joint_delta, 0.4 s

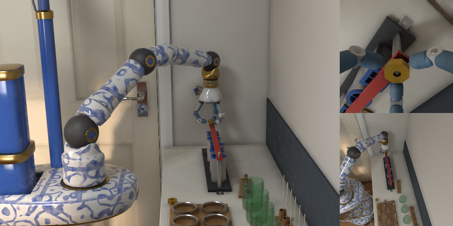R joints -48 50 -12 54 9 77 32, 506 405 124, 0 0 -100, 99 11 0, 36, tips 0 -27 132, 23 12 131, -23 13 132. Torso joints 464. Base. Camera 361 -1640 720, -1 97 -26, 100 0 -3

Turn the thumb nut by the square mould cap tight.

R541495589502430494099503t500499501i502502500m497501500 B500500500
